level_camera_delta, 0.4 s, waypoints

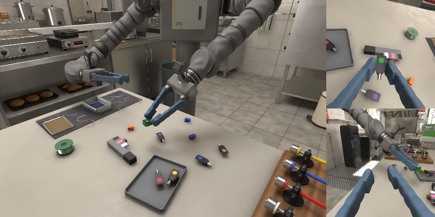R -163 258 732, 92 0 -40, -40 -18 -90, 28. L -37 315 523, -69 57 -44, -60 -12 79, 18. Camera 415, 0 47 88, 100 1 0

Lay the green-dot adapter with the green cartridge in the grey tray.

R500500500 L536532405501429484482
